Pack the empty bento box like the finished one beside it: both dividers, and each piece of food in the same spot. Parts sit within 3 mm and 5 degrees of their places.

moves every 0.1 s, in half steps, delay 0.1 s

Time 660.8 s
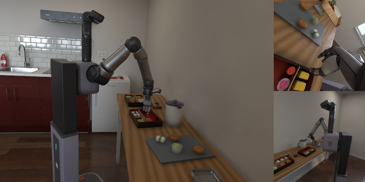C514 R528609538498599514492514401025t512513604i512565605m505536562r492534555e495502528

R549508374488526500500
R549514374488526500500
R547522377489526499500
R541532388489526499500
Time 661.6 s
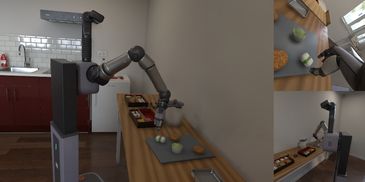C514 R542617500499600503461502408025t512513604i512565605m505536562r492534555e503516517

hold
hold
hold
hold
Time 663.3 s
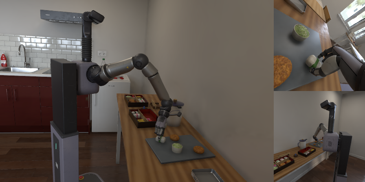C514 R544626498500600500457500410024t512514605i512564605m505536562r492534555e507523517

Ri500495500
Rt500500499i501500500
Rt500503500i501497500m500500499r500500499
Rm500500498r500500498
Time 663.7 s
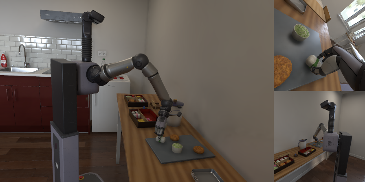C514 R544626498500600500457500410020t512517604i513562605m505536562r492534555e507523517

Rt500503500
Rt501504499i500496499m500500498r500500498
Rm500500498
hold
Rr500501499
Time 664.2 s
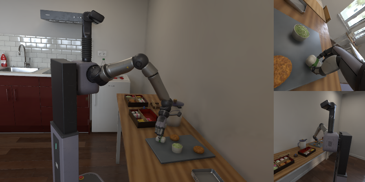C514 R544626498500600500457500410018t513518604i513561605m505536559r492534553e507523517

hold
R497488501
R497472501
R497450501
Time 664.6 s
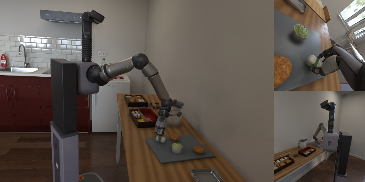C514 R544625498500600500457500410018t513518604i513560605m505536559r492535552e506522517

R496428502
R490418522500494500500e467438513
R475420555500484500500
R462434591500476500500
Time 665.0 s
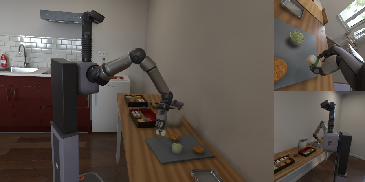C514 R542613501501600500460500408017t513518604i513560605m505536559r492535552e501512519

R450452616500470500500
R446468626500470500500
R444480629500470500500
R445488632500470500500
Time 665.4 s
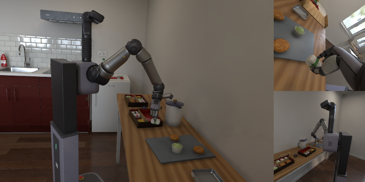C514 R534606521501600500476500403017t513518604i513560605m505536559r492535552e496503528

R444492634499470502500
R444496634499470502500e493484572
R443500631501470503500e493490577
R443506631502470501500e495496580
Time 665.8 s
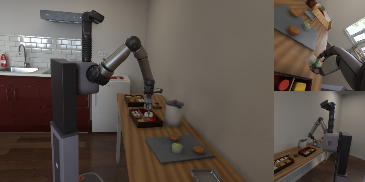C514 R524605544501600499494499400017t513518604i513560605m505536559r492535552e494500540

R443512631502470501500
R447520624502468501500
R453530609502468501500
R464536588502470501500
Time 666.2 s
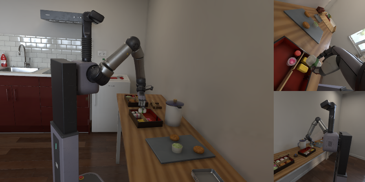C514 R516608565500600500513499401017t513518604i513560605m505536559r492535552e494501555

R474538561502470501500
R484530537500476500500
R490518517
hold
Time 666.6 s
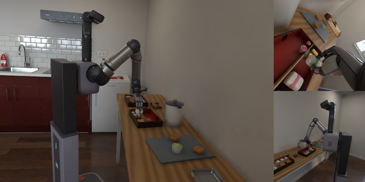C514 R512614573500600499527499404017t513518604i513560605m505536559r492535552e495505563

R497500501
hold
hold
hold
R500510500502500501500
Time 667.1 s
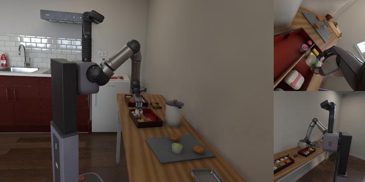C514 R512614573500600500528500404017t513518604i513560605m505536559r492535552e495505564

R500522500t499503500i500497500
R500534500
R500536500
R500538500
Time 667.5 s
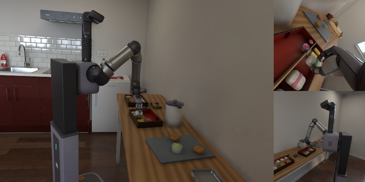C514 R512618573500600501528501404017t512518604i513560605m505536559r492535552e497508566

R497538501
R497536501e506526526
R497528501
R499520502
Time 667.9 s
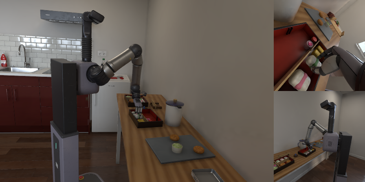C514 R512625573500600500528500404017t512519604i513560605m505536559r492535552e498513570

R497512501
R497508501
hold
Rt500501500i500499500
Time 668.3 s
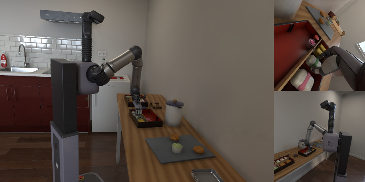C514 R512628573500600500528500404017t512519604i513560605m505536559r492535552e499514571

Rt500499500i500501500
Rt500498500i500502500
Rt500497500i500503500
hold
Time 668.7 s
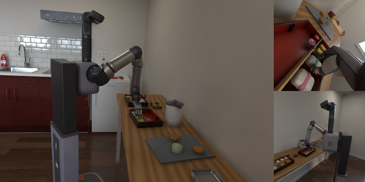C514 R512628573500600500528501404019t512517604i513562605m505536559r492535552e499514571

Rt500498500m500500501r500500501
Rm500500502r500499502
R500500500502500501500m500500503r500499503
R501498498512500502500
R500496496526500508500
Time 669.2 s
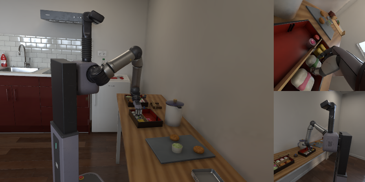C514 R513628573499600502528502404022t512515604i512564605m505536561r492534554e499514570

R500492493536500509500m500500501r500500501
R500492493538500510500
R498494499527500506500
R496496507
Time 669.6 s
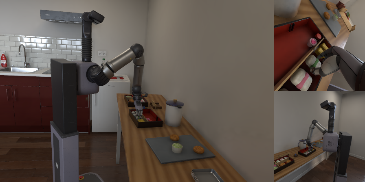C514 R513627573494597522527523407022t512515604i512564605m505536562r492534555e501510559

hold
R495498509
hold
hold
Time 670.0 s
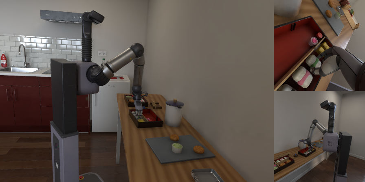C514 R512627574494597524527524407023t512515604i512564605m505536562r492534555e501510558

hold
R500498500
R500494500
R498484499
R498470499
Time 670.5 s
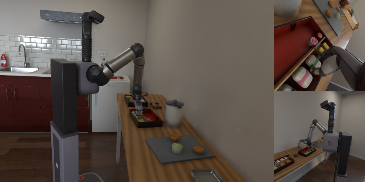C514 R512626574494597524527524407023t512515604i512564605m505536562r492534555e501509558

R499452502500498500500
R500440504500496500500
R497452505
hold
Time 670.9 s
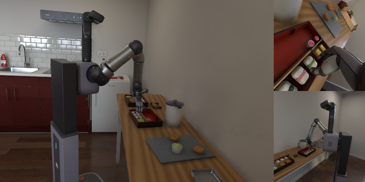C514 R512617574493597524528525407023t512515604i512564605m505536562r492534555e498504552

hold
hold
hold
hold
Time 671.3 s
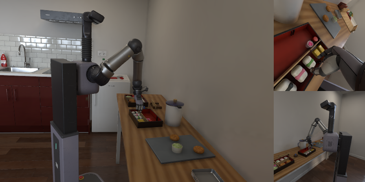C514 R512617574493597523528524407023t512515604i512564605m505536562r492534555e497504551

hold
Rt501499500i500502500m500500501
Rt500494501i501508501m499501510
Rt500485501i504515501m499510528
Rt500479499i506520499m499535539
Rt501481498i505516498m500546532
Ri504510498m501542515
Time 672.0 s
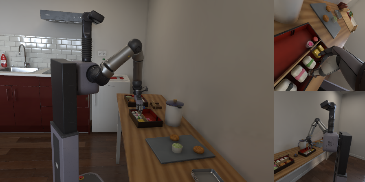C514 R512617574493597523528524407058t512498605i517582606m504555598r492534555e497504551

Rm501525502
hold
Rt500499500
hold
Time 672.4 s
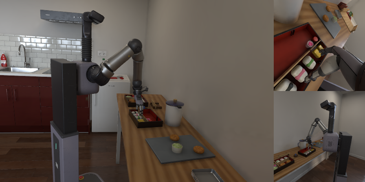C514 R512617574493597523528524407081t513490603i520589604m505589605r492534555e497504551

R500494504498494499500t500508501i500489501m500491500
R502488508498484496500t500513501i500485501m500487500
R509478521496470495500t500513501i500487500m500488500
R515472538497462494500i500489500m500488500
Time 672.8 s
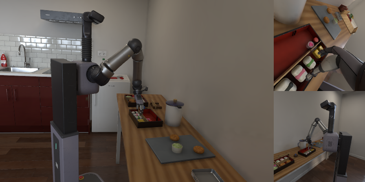C514 R513615575493597522536523410064t513500605i520575605m505578605r492534555e496503552

R524468560497458494500i500488500m500488500e484490523
R533470579495456493500t500503498i500488500m500488500
R542474596495454493500t499508499i500488500m500488500
R546480609495454493500t500511500i500488500m500488500
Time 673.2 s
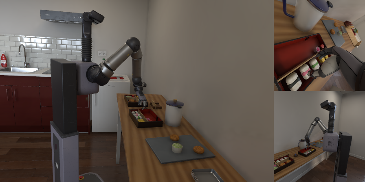C514 R518610587491598517559519421043t513507604i520561605m505563605r492534555e494502557

R551484617495456493500t500512500i500495500m500488500
R551488619495456493500t500511500i500494500m500495500
R551492619497456494500t500511500i500497500m500496500
R551496619498454492500t500501500i500498500
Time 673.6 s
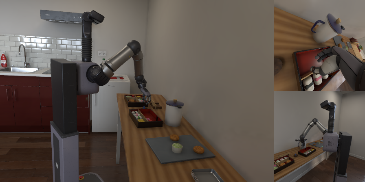C514 R527608607491599512578514439020t513520605i520553606m505554605r492534555e496508566

R551500619498454492500t500502499i500497499m500497499r500500499e505546560
R551502619496454491500t500505500i500499500m500499500r500500501
R550506618496454491500t500505500r500500501
R551510617496456491500t500504500i500501500
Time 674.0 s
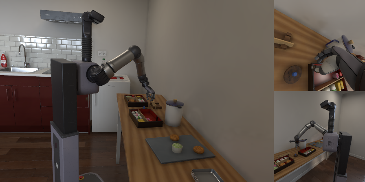C514 R536609627493600507592509462014t513525604i520551605m505552605r492534556e497517576

R549518616498456492500t500502499i500499499m500499499r500500499
R549524611497456494500t500501500i500501500m500501500
R542534600498454492500i500501500m500501500
R536540583498454492500
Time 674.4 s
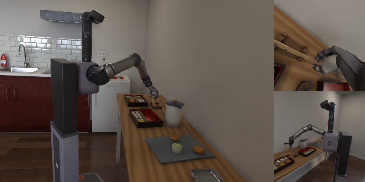C514 R545612646495600503599505487013t513526604i520552605m505552605r492534555e498531586

R524540558498456492500r500500501
R516534537498460492500
R507524520497470494500
R502512508499482495500
